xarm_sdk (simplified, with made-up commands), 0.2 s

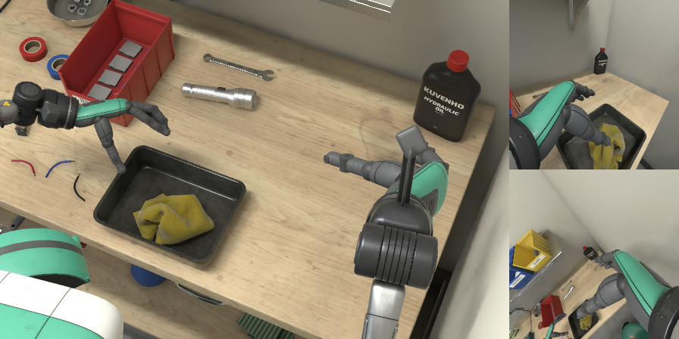R 488 72 639, -14 86 -49, 95 -2 -32, 96, tips 15 -12 123, 21 106 124, 4 106 125, -13 107 122, -28 104 102. L 254 494 199, 39 -60 -69, -91 -36 -20, 94, tips 15 8 124, 21 -99 126, 4 -102 125, -13 -102 121, -28 -101 104. Camera 196 -371 1413, 16 52 -84, 94 -34 -3
right.set_servo_cartesian([487.9, 72.3, 638.7, -147.1, -54.5, 60.9])
right.set_gripper_position(850)
right.move_thumb(14.9, -12.0, 123.1)
right.move_index(21.1, 105.6, 124.2)
right.move_middle(3.9, 106.3, 125.3)
right.move_ring(-12.5, 106.7, 121.6)
right.move_little(-28.1, 104.4, 102.2)
left.set_servo_cartesian([254.4, 494.0, 199.2, -163.8, -43.7, -79.6])
left.set_gripper_position(828)
left.move_thumb(15.2, 8.0, 124.0)
left.move_index(21.0, -98.6, 126.4)
left.move_middle(3.9, -102.4, 124.8)
left.move_ring(-12.8, -102.1, 121.4)
left.move_little(-28.2, -101.4, 103.8)

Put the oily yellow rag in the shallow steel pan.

finish()
